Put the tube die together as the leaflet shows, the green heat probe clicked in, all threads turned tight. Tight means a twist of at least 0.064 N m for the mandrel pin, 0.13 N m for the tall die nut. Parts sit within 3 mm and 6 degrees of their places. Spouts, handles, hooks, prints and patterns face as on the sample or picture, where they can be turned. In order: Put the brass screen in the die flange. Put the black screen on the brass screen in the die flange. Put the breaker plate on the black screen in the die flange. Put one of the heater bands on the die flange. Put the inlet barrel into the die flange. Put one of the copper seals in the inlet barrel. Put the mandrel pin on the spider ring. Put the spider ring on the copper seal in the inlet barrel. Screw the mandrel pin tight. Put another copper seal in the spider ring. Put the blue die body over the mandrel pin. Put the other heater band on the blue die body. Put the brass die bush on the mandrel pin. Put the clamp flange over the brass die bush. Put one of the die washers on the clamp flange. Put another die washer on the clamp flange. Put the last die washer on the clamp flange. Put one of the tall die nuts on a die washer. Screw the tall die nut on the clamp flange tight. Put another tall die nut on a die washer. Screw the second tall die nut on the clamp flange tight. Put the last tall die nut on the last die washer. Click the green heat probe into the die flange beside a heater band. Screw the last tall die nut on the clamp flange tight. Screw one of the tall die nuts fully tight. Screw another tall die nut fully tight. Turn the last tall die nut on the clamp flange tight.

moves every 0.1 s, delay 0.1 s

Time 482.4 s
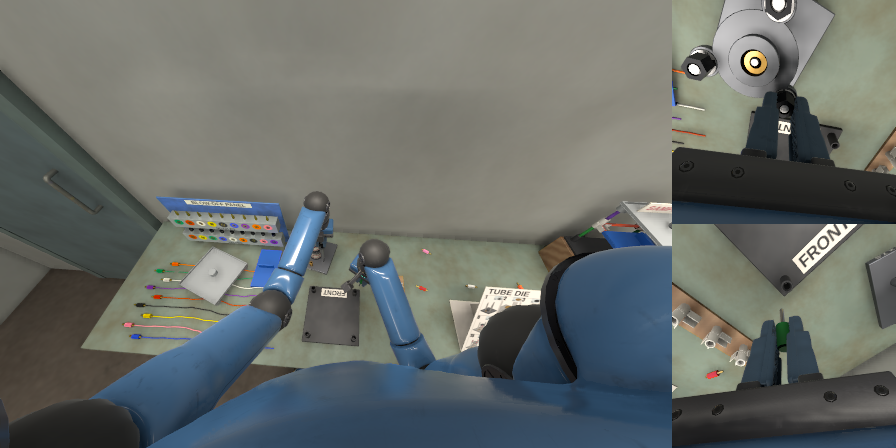C555 R523686323496600509419492558012e554656249 L486687361500600500600500492016e462638285

hold
hold
L499498500500500500510
hold
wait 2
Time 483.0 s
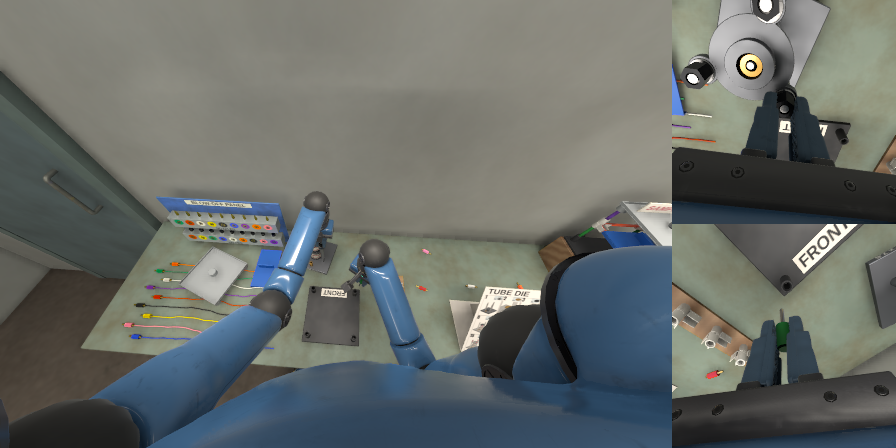C555 R523686323496600509419492558012e554656249 L486687361500600500599500488016e462638285

hold
hold
L500500500500488500500
L500500500500466500500
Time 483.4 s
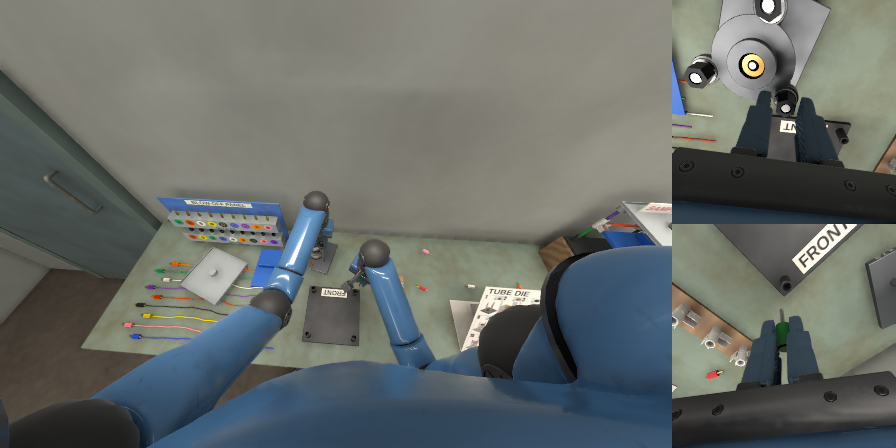C555 R523686324496600509419492558012e554656250 L486687361500600500600500490026e463638285

L500500500500450500500
L500500500500446500500
L500500499500445500500
L500500499500445500500
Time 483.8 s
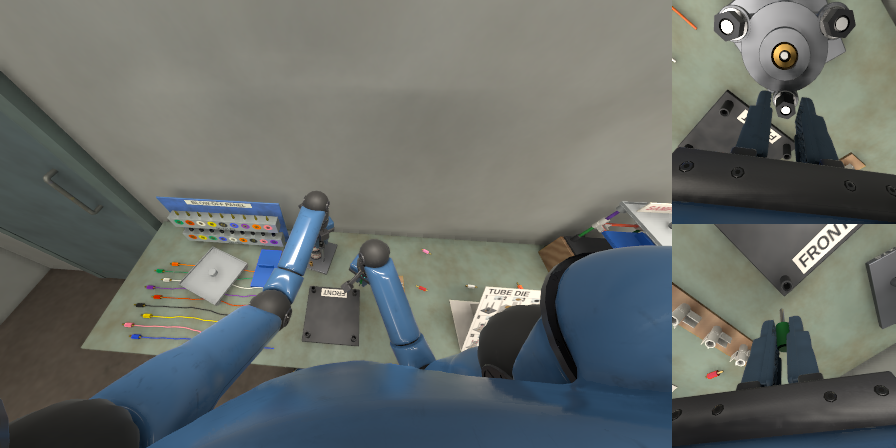C555 R523686323496600509419492558012e554656249 L486687361500600500581500559026e462638285

L500500500500445500500
L500499500500445500500
L500499500500445500500
L500500500499445500500
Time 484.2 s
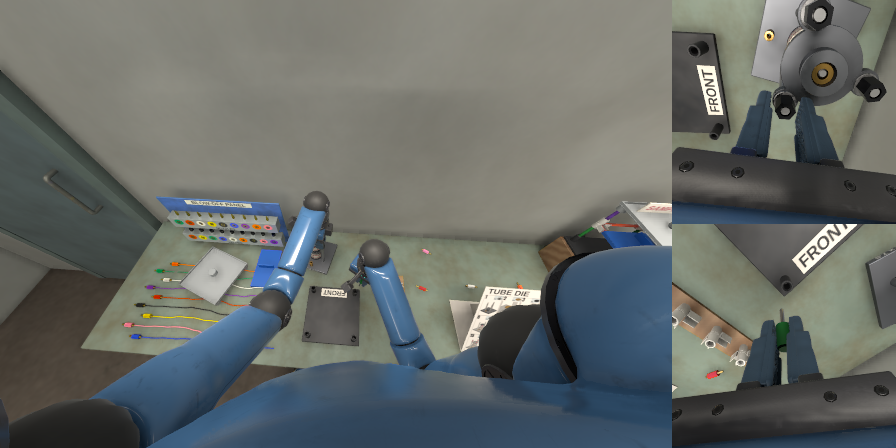C555 R523686324496600509419492558012e554656249 L486687361500600500510500600026e463638285

L500500500499445500500
L500499500500445500500
L500500499500445500500
L500500499500445500500
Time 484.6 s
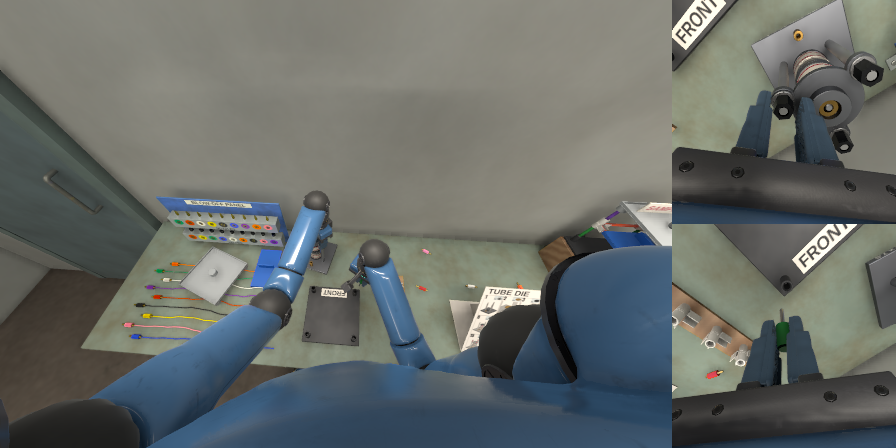C555 R523686323496600509419492558012e554656249 L486687361500600500433500574026e463638285

L500500500500445500500
L500499500500445500500
L500499500500445500500
L500500500500445500500
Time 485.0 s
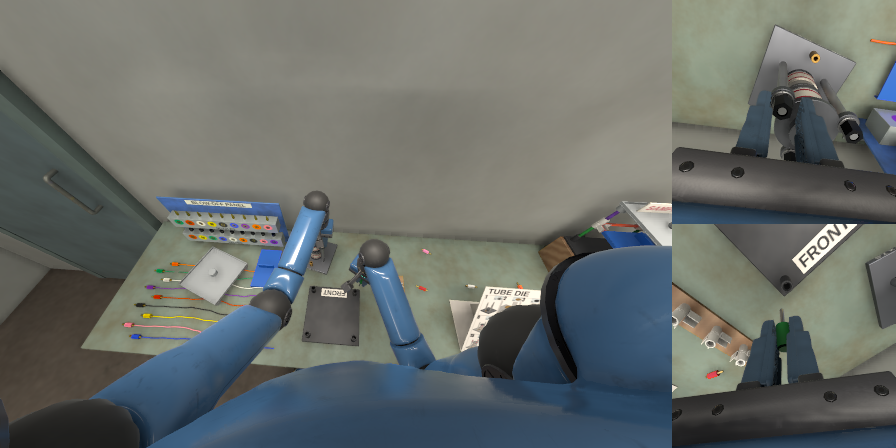C555 R523686324496600509419492558012e554656249 L486687361500600500400500499026e463638285

L500500500500445500500
L500500500500445500500
L500499500500458500480
L500499500500479500500
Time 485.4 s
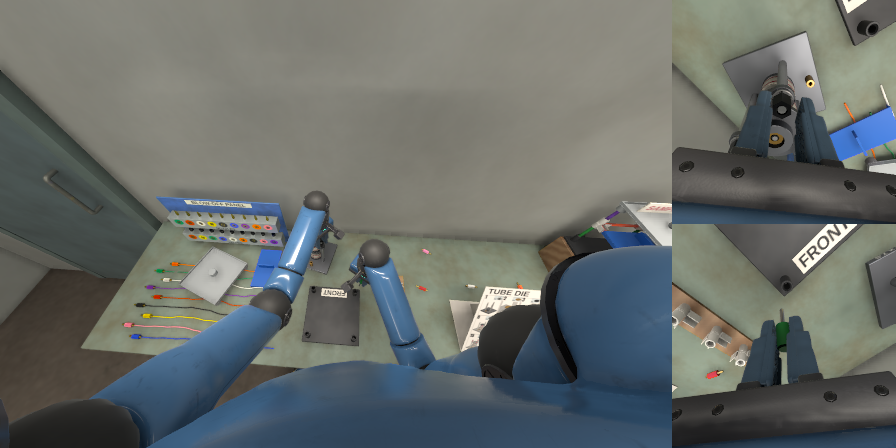C555 R523686324496600509419492558012e554656249 L486687361500600500432500427026e463638285

hold
hold
L499500498
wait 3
L499500498500520500500
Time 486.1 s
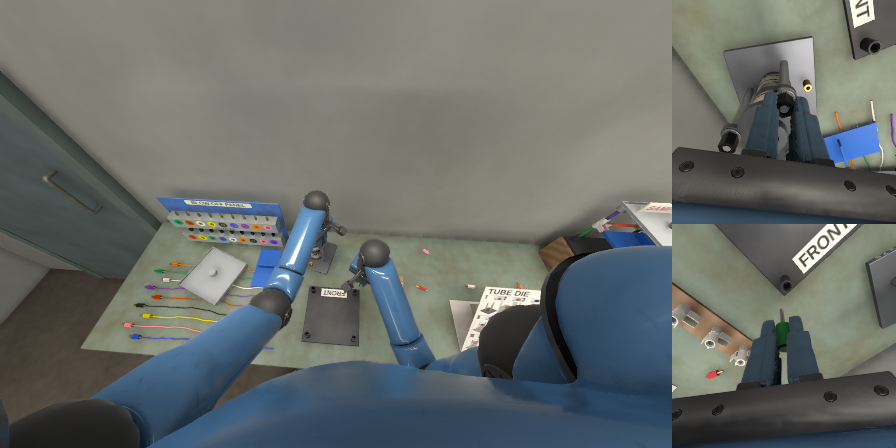C555 R523686323496600509419492558012e554656249 L486687361500600500440500420016e462638285

L499500498500539500500
L499500498500546500500
L499500498500544500500
L499500498500528500500
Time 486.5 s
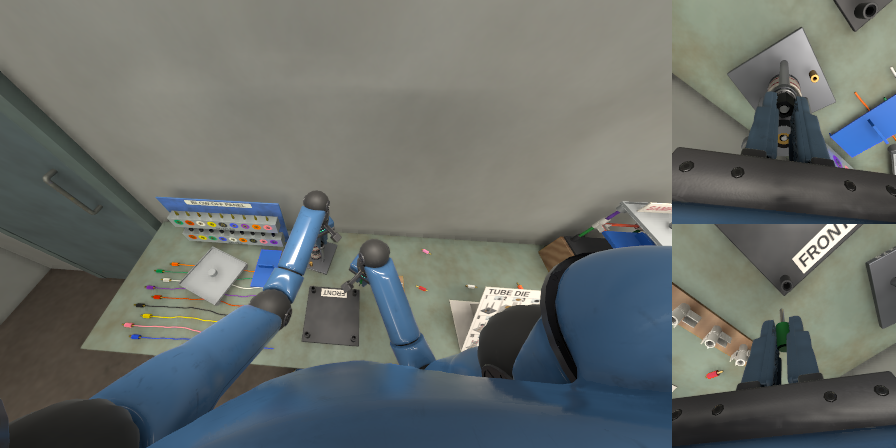C555 R523686323496600509419492558012e554656249 L486687361500600500411500455016e462638285

hold
hold
hold
L499500498500521501500
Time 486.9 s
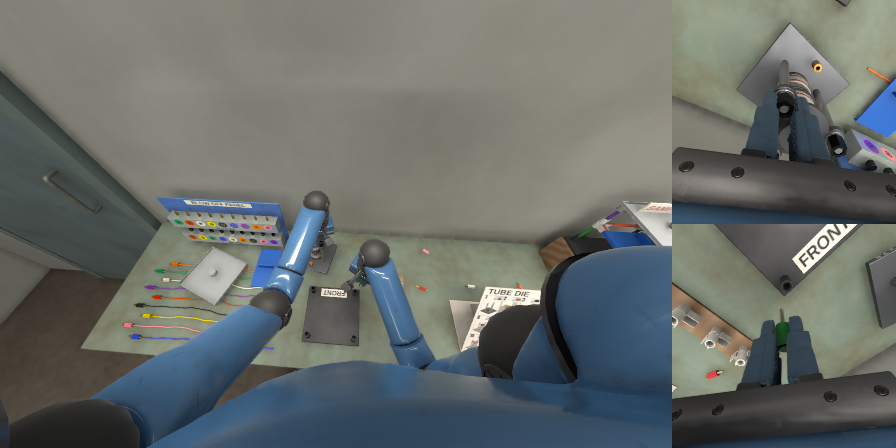C555 R523686323496600509419492558012e554656249 L486687361500600500403501477016e462638285

L499500498500540501500
L499500498499546500500
L499500498499544500500
L499500498500528501500
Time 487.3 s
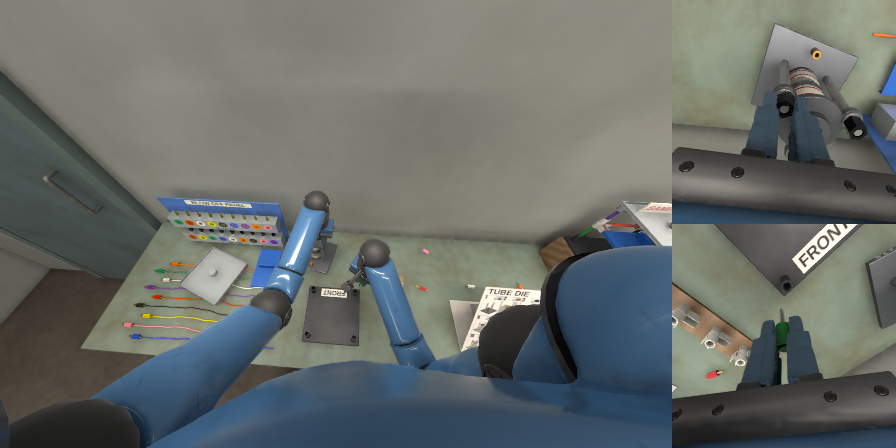C555 R523686323496600509419492558012e554656249 L486687361500600500403500522016e462638285

L499500498500511501500
hold
hold
L499500498499521500500
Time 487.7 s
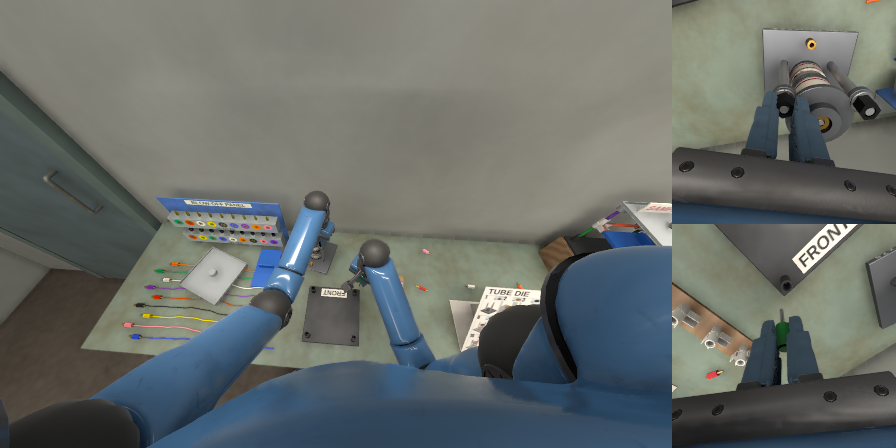C555 R523686323496600509419492558012e554656249 L486687361500600500411500545017e463638285

L499500498499541500500
L498500498500547500500
L499500498500545501500
L499500499500529501500
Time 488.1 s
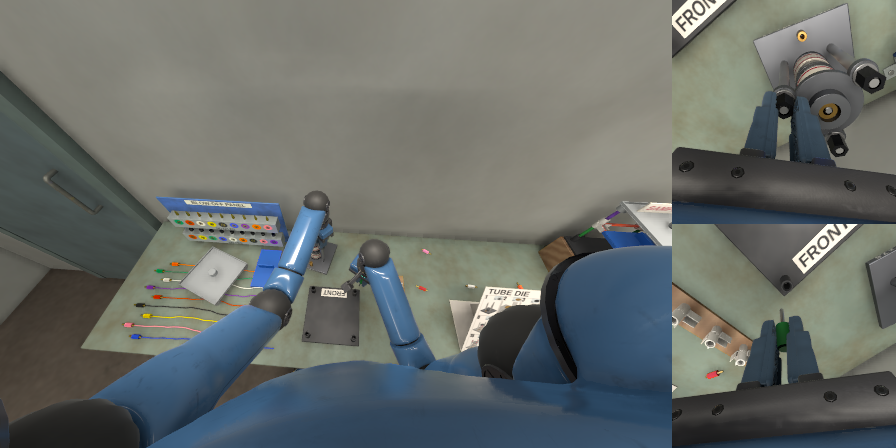C555 R523686323496600509419492558012e554656249 L486687361500600500440500580018e462638285

hold
hold
hold
L501500499500501500510
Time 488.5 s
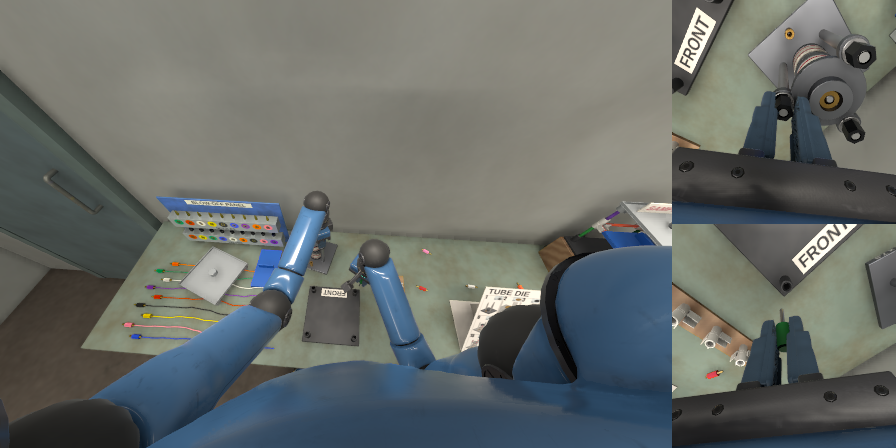C555 R523686323496600509419492558012e554656249 L486687361499600500461500592019e463638285

L501500499500501500508
hold
hold
L500496500
L500491500
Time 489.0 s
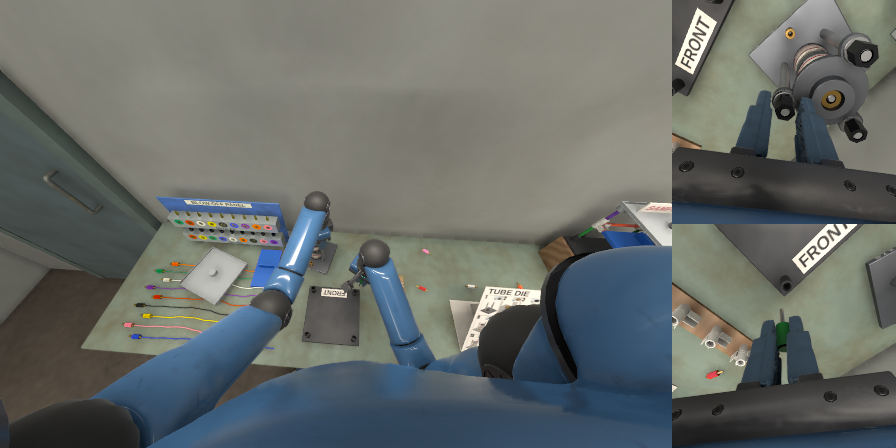C555 R523686324496600509419492558012e554656249 L486687361499600500462500592027e463638285

L499485504500496499500
L498481511500488499500
L496482520500477500500
L494489530499466500500
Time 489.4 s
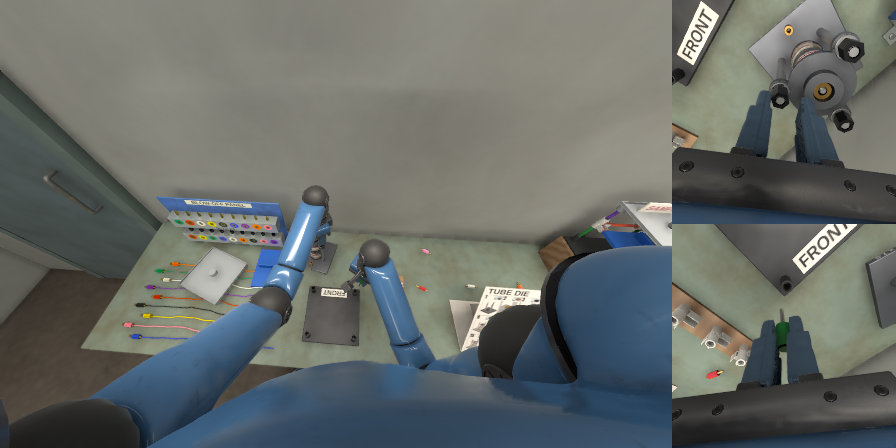C555 R523686324496600509419492558012e554656250 L485681363500600500454500589027e463636288

L493497534500463500500
L493504531500466500500
L494507523500474500500
L496505514501483500500
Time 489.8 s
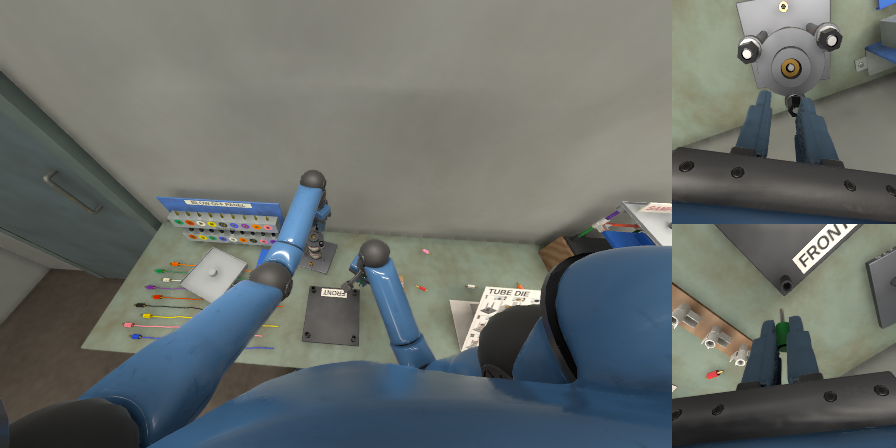C555 R523686323496600509419492558012e554656249 L483680376500600499416500555027e463625299

L499502506501491500500
L500500502
hold
hold
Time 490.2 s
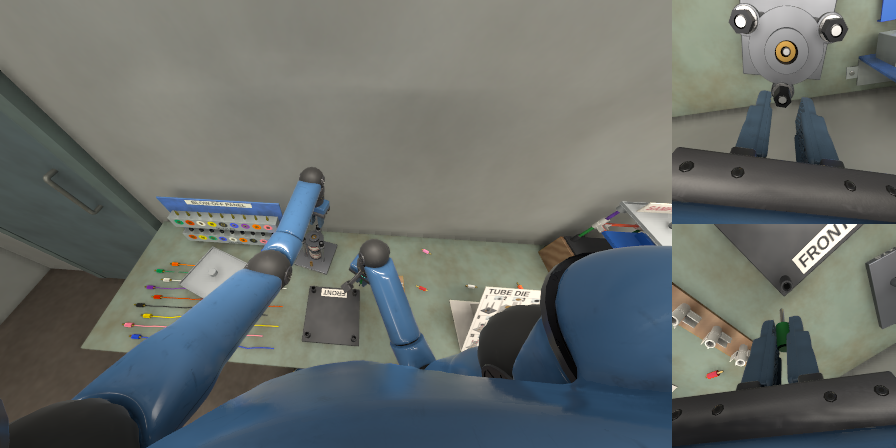C555 R523686324496600509419492558012e554656250 L481681380500600500408500540027e463621303

hold
hold
L500501500500504500500
L500503500500509500500
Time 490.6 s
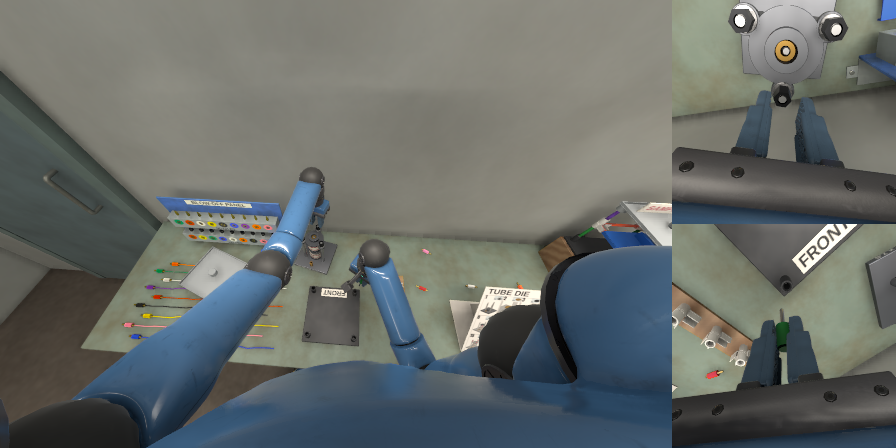C555 R523686323496600509419492558012e554656249 L481681380500600500409500541027e463621303

L500505500500513500500
L500506500500515500500
L501506500500516500500
L501506500500517500500
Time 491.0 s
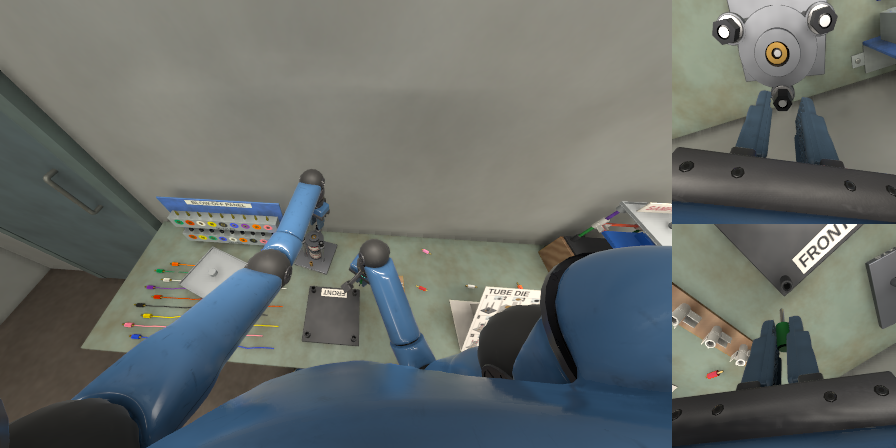C555 R523686324496600509419492558012e554656249 L481684381500600500419500558027e463621303

L500506500500517500500
L500506500500516500500
L500505500500513500500
L501504500500510500500
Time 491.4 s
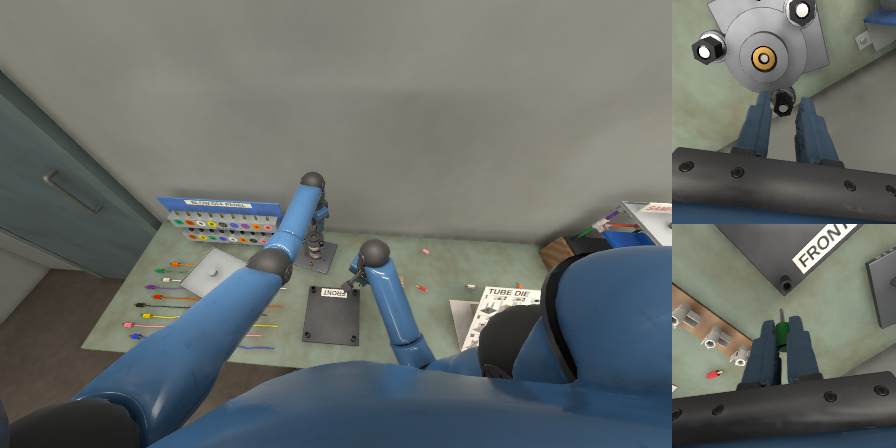C555 R523686324496600509419492558012e554656249 L482686381500600500436500577027e463620303

L500502500500506500500
hold
hold
L500499499500500500480
hold
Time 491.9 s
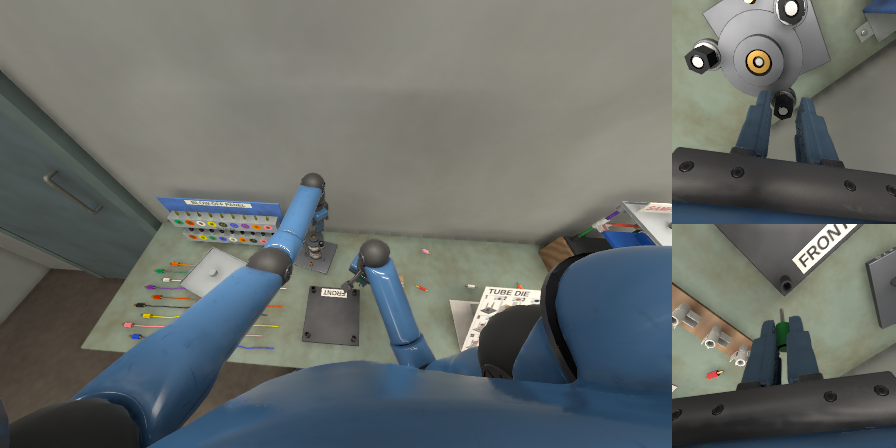C555 R523686323496600509419492558012e554656249 L482687381500600500442500581027e463620304

hold
hold
hold
hold
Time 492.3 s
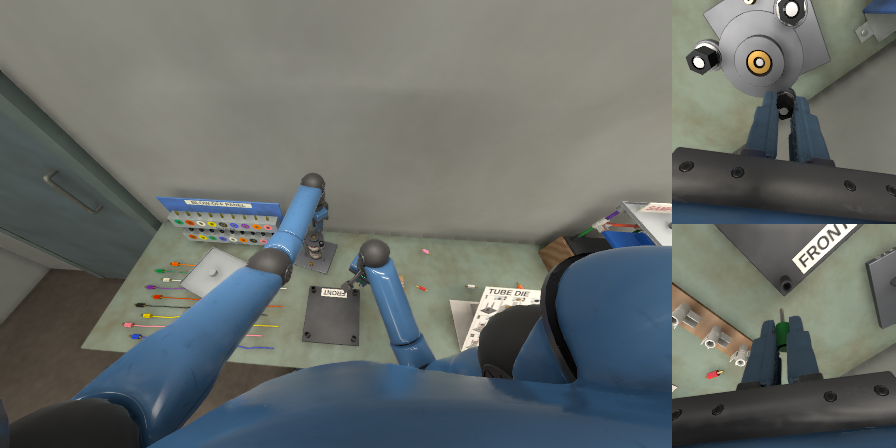C555 R523686323496600509419492558012e554656249 L482687381500600500442500581016e463620303

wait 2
L500500500500512500500
L500500500500524500500
L500500500500530500500
L501500500500529500500
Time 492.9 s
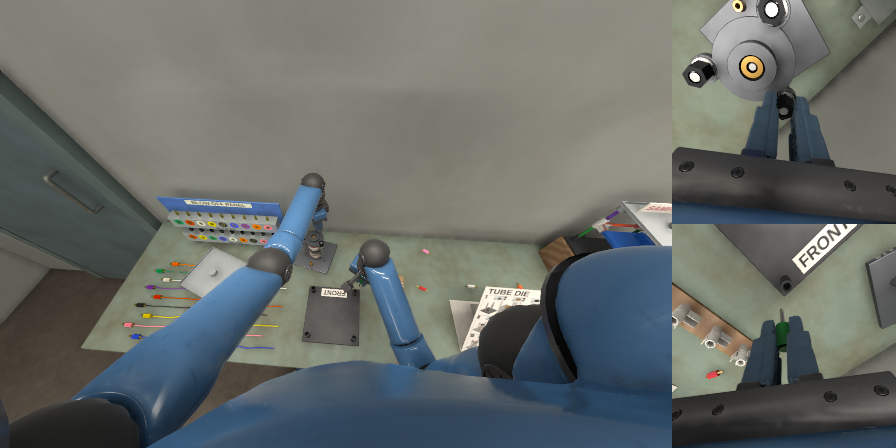C555 R523686324496600509419492558012e554656249 L482687381500600500461500592017e463620304

L501500500500518500500
hold
hold
hold
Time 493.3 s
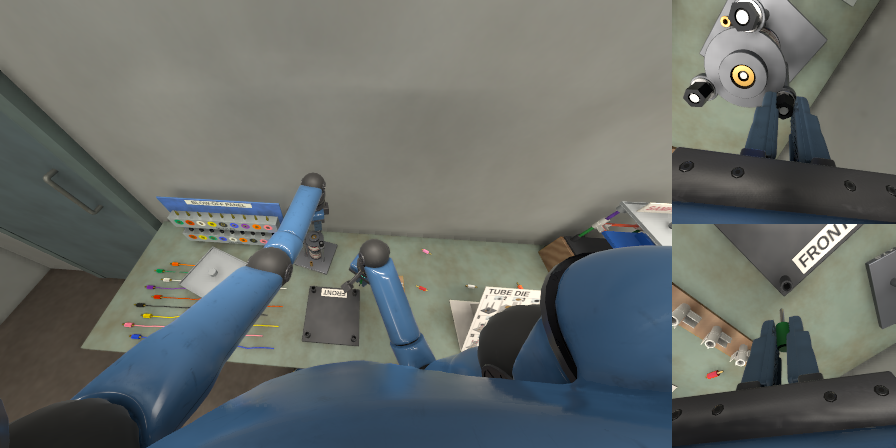C555 R523686324496600509419492558012e554656250 L482687381500600500481500598017e464620304

hold
hold
L501500499
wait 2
L501500499500521500500
L501500499500540500500
L501500499500547500500
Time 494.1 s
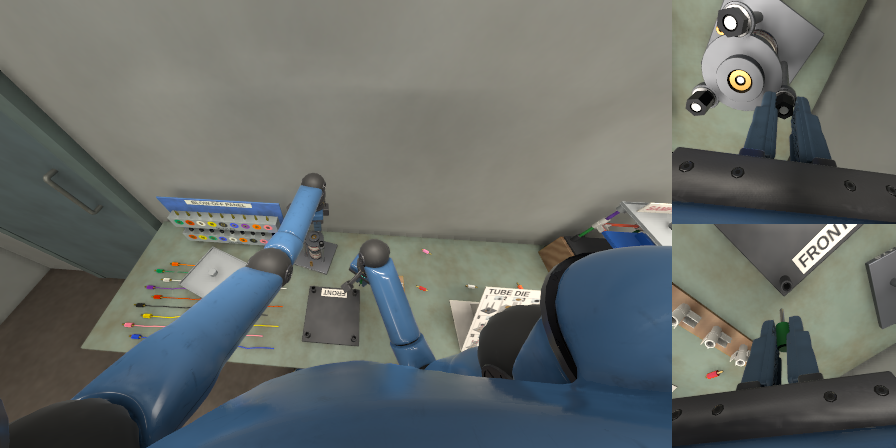C555 R523686323496600509419492558012e554656249 L482687381500600500501500600019e464620303

L500500499500544500500
L500500499500528500500
hold
L499500500
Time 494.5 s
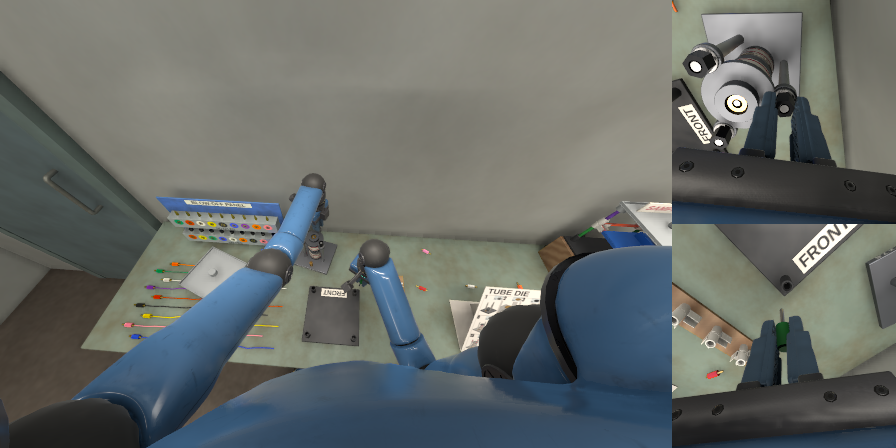C555 R523686324496600509419492558012e554656249 L482687381500600500550500587018e464620303

hold
L499500500500500500510
L499500500500500500509
hold
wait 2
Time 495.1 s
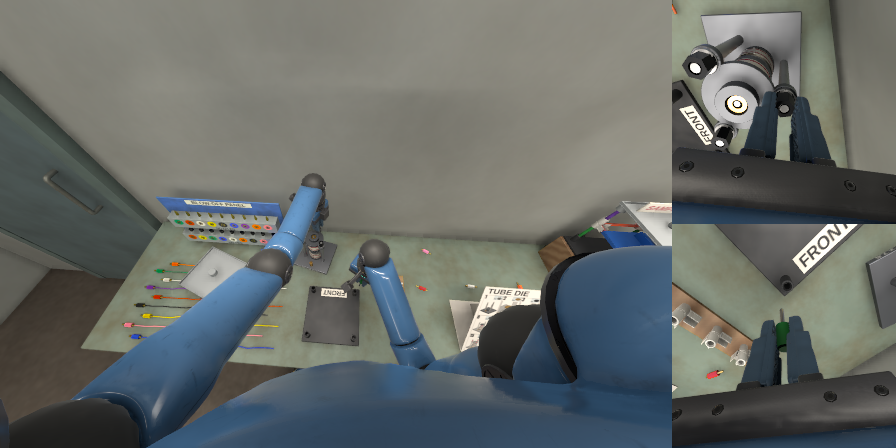C555 R523686324496600509419492558012e554656249 L482687381500600500550500586024e463620303

hold
R499500500 L501498500
R495502503501498500500 L501493500
R488504508503496499500 L498486499500498500500
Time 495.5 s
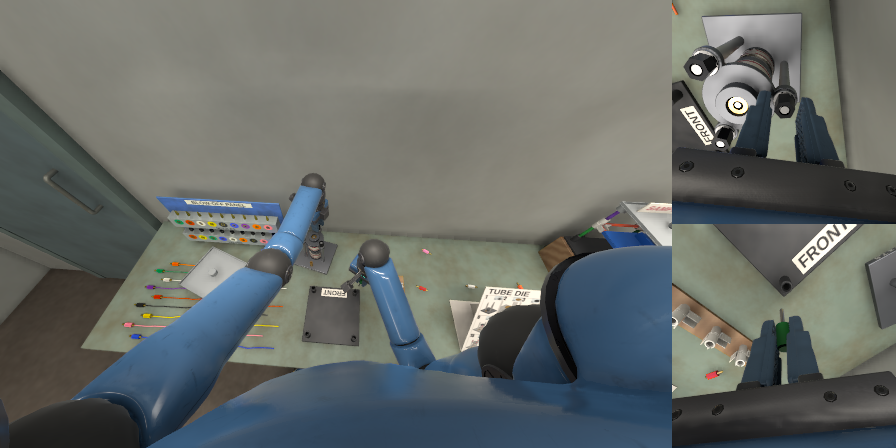C555 R523687324496600509419492557012e554656250 L482687381500600500550500587027e464620303

R477508515505494497500 L488481496500489500500
R467512521507491497500 L475479492500478500500
R460515525509489496500 L462482488500469500500
R456516527510488495500 L453487485499462500500
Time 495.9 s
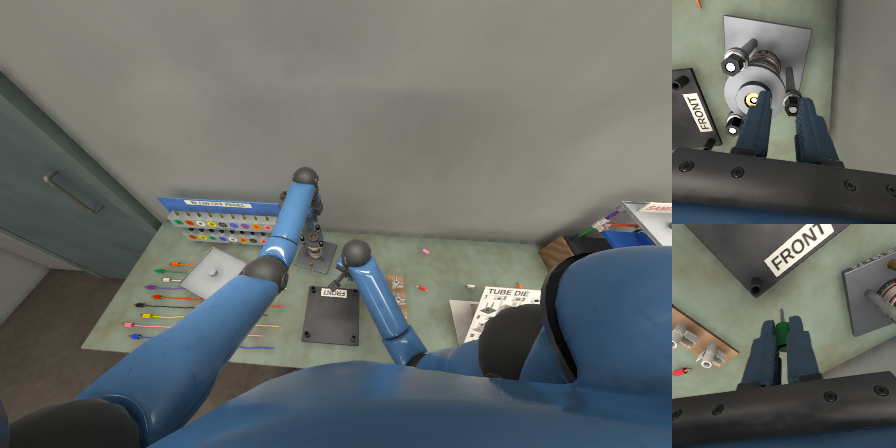C555 R511691331499599517412491547012e551656255 L474678378500600501529499596027e460624300

R456516528509488495500 L450492484499459500500
R457516528509489495500 L450494483500459500500
R458516528509489495500 L450496483500459500500
R458517528509489494500 L451498484499460500500
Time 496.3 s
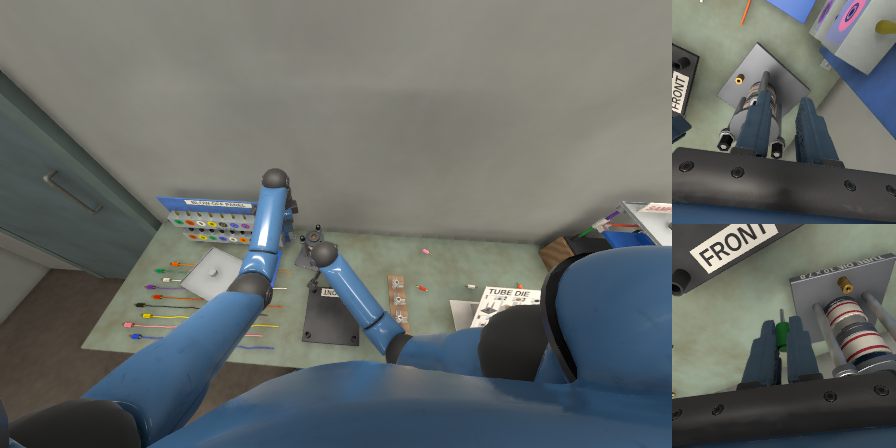C555 R492699343503595530405494530012e543655264 L453675371500600501468499595027e451633293

R461519527508491495500 L453500486499463500500
R467519525507493496500 L458502487500466500500
R477515519505495497500 L470502491500475500500
R487510511503497498500 L482502495499485501500
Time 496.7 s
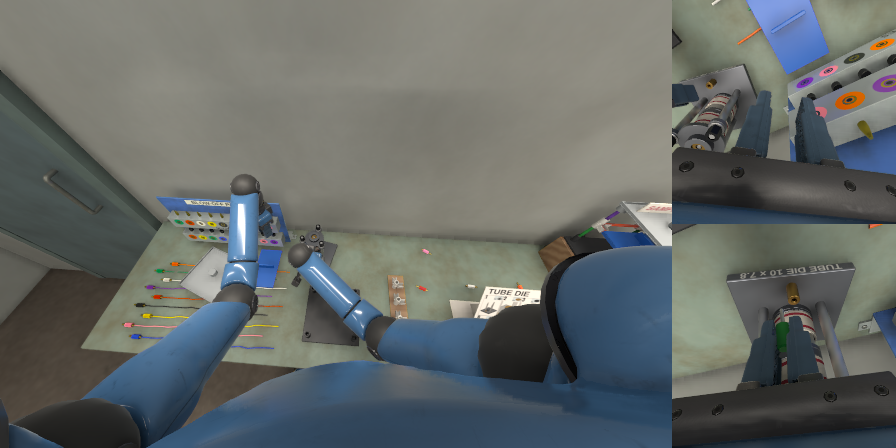C555 R476707354506591541402499518012e532652274 L434675365501600500424500565027e442637288

R495504505 L492500498500493501500
hold
R501500500
hold
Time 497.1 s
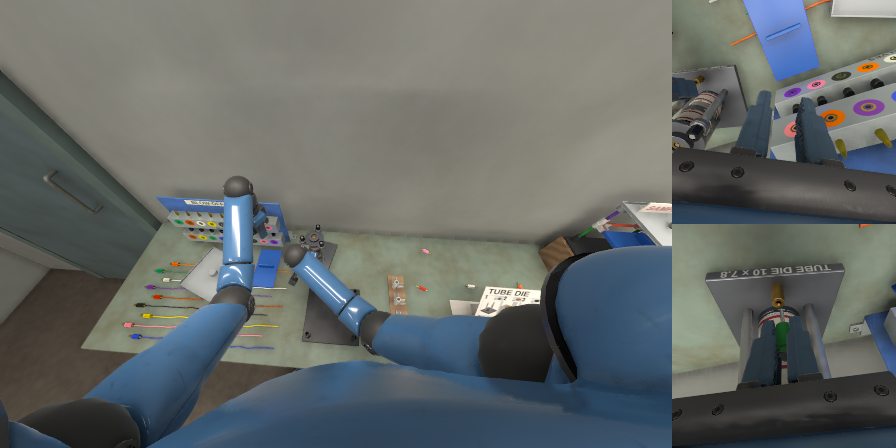C555 R474709356506590543401499516012e528650276 L430675364500600500418500557027e440638287

hold
R501503500
R502507501
R502509501
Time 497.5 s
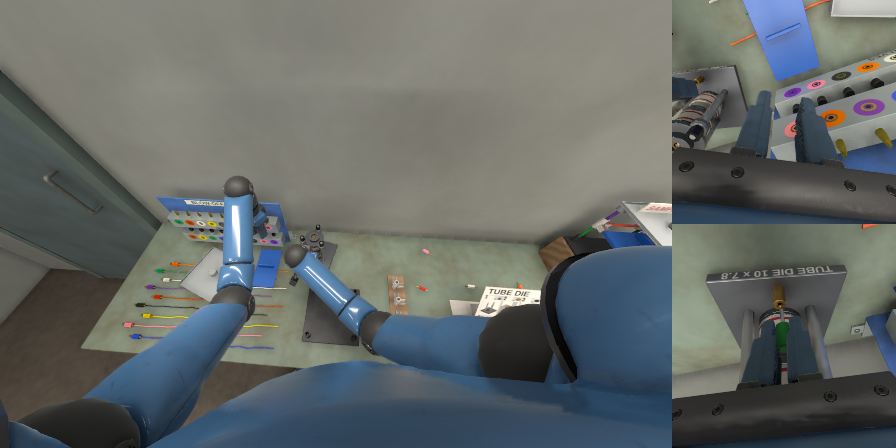C555 R474710356506590543401499516012e528650276 L431675364500600500418500557027e440638287

R501507500
R500504499
hold
hold
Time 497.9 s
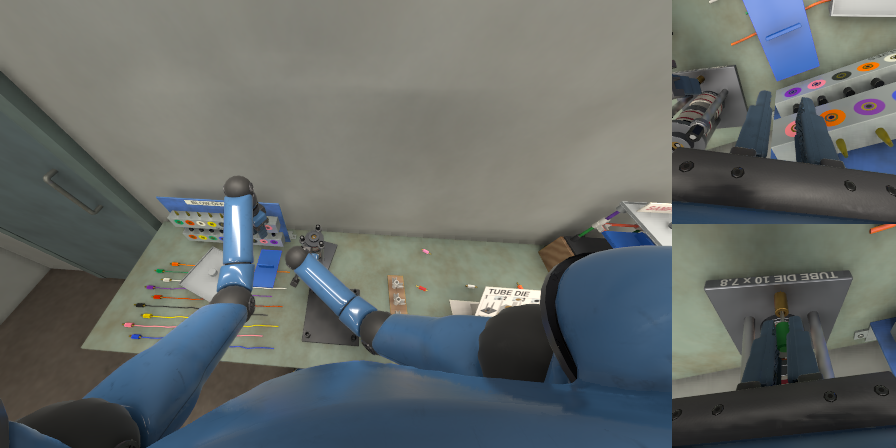C555 R474713357506590543401499516012e528650277 L431675364500600500418500557027e440638287

R500503500
R500506500 L500500499
R500507499
R500509499
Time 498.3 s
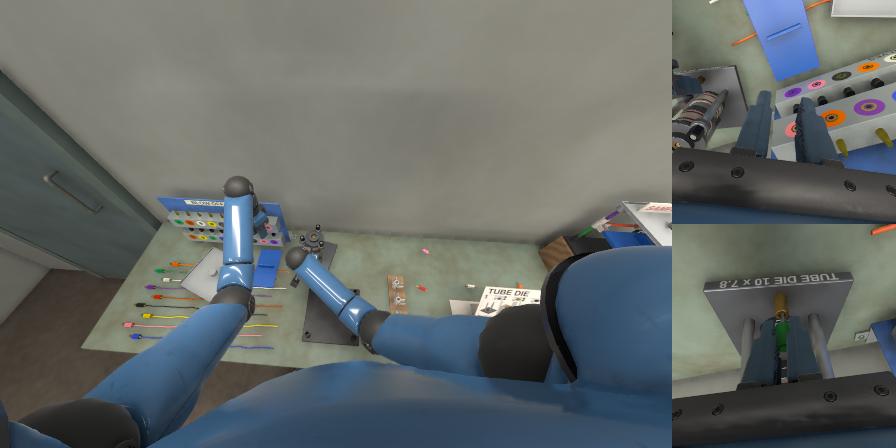C555 R474714357507590543401499516012e528650277 L431675364500600500418500557027e440638287

R500510499
R500510499
R500512499
R500514499499499500500
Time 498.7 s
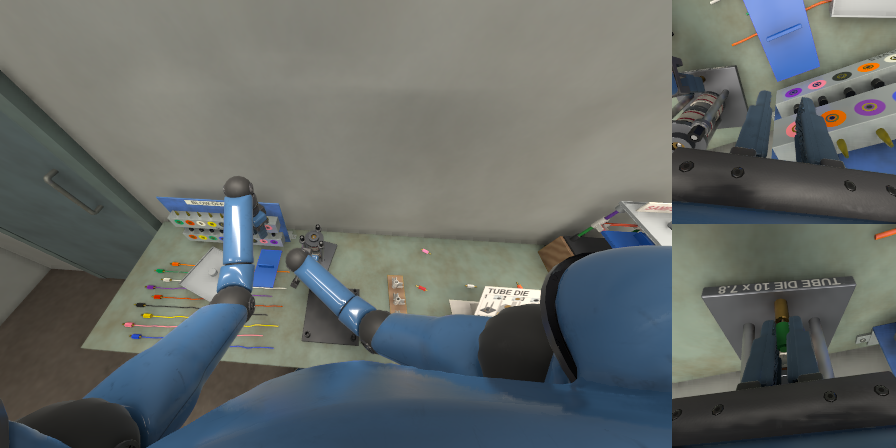C555 R474715358507590544401499516012e527650278 L430675364500600500418500557027e440638288

L499501502
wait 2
R500506499
R500503499
R500500499
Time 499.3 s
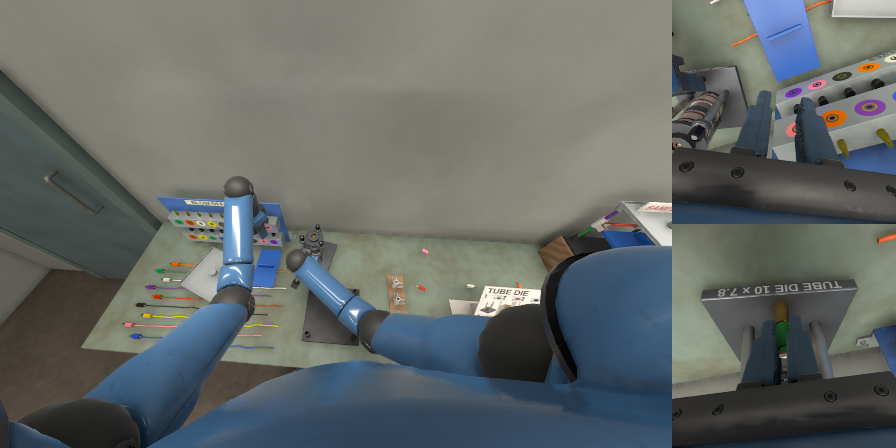C555 R474716357507589544401500516012e527650278 L430675364500600500418500557027e440638288

R500499499
R500498499
hold
hold
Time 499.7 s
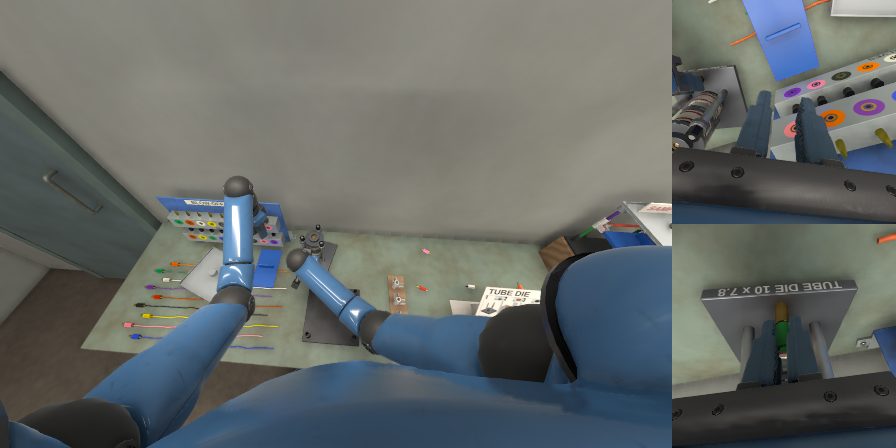C555 R474716356506590543401500515012e528650277 L431676364500600500418500557027e440638287

hold
R500498499500500500512
hold
hold
hold
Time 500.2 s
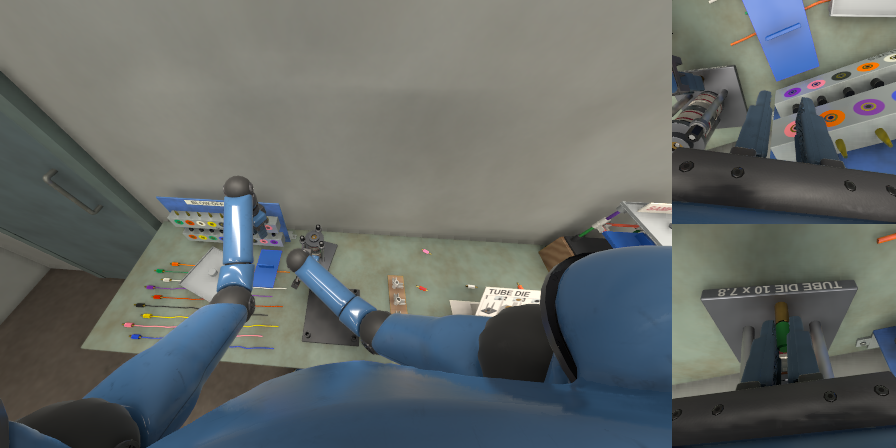C555 R474716357506590543401500515019e528650277 L431676364500600500418500557027e440638287

R500499499
R500495497
R499487494
R498474488
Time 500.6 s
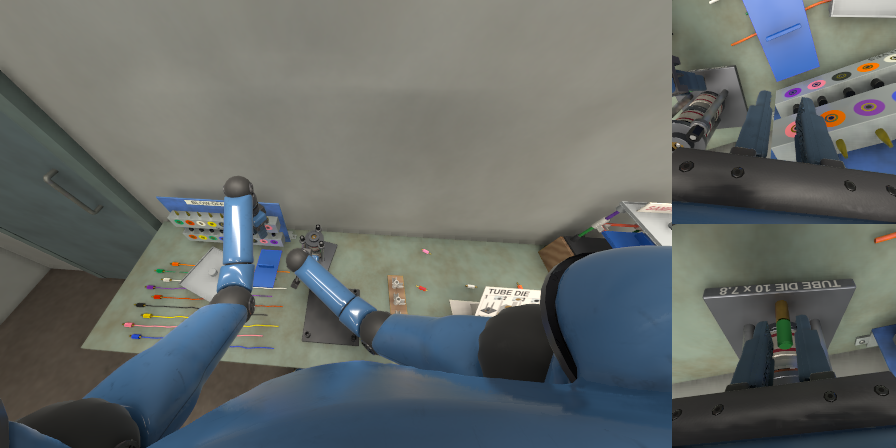C555 R474715356506590543401500515024e528650276 L431676364500600500418500557027e440638287

R497463483
R498458482
R498459484
R498469489
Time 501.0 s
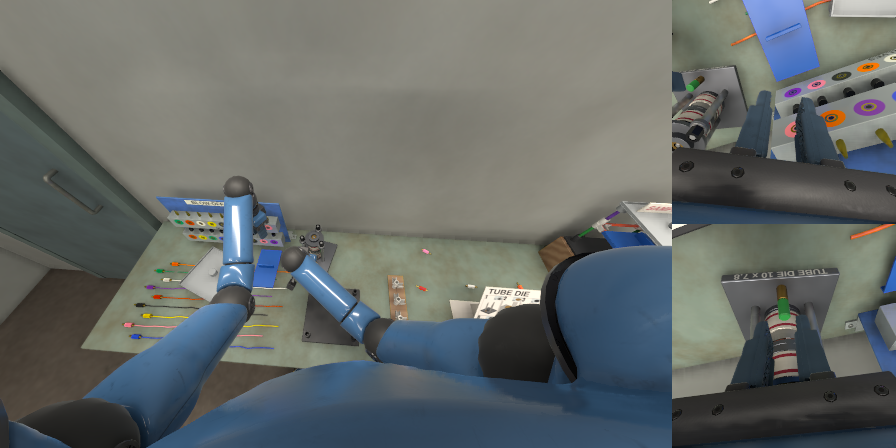C555 R473700350506590543401499515024e530652272 L431676364500600500418500557027e440638287

R499481494
R499491498
hold
hold
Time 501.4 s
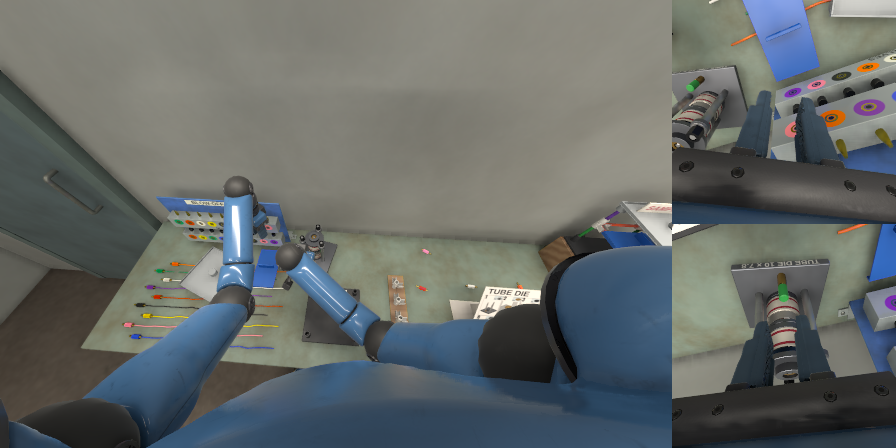C555 R473691346506590543401499515024e530652271 L431676364500600500418500557027e440638287

hold
hold
hold
hold
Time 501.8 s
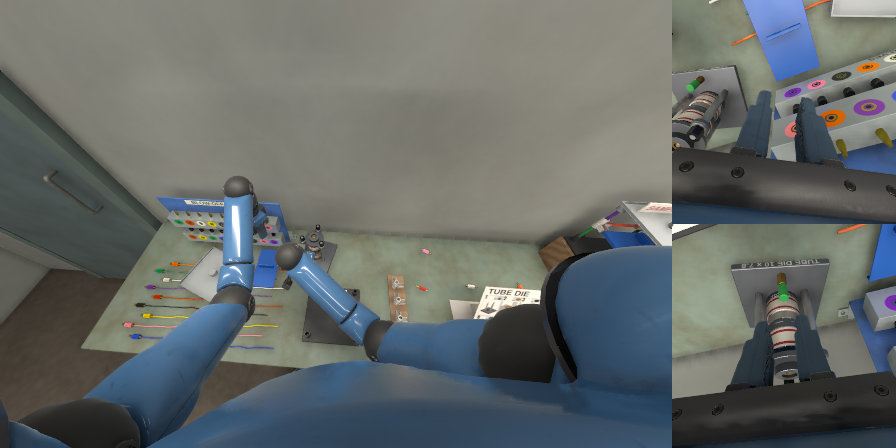C555 R473691347506590543401500515024e530652272 L431676364500600500418500557027e440638287

hold
hold
hold
hold
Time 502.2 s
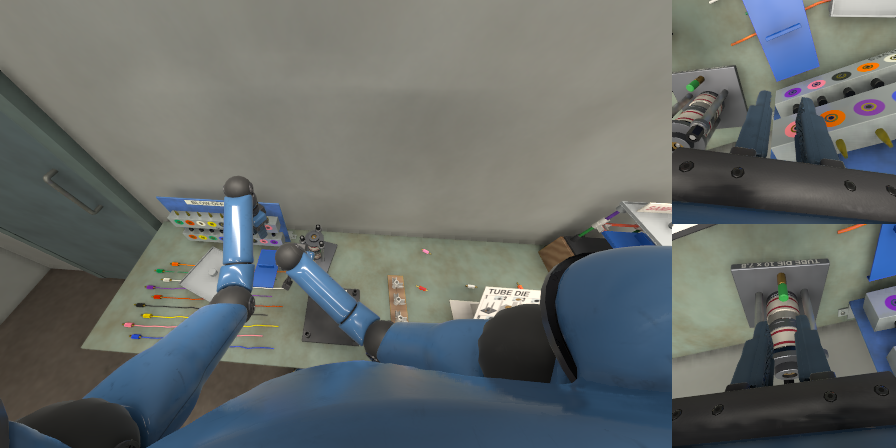C555 R473691346506590543401500515024e530652271 L431676364500600500418500557027e440638287

done
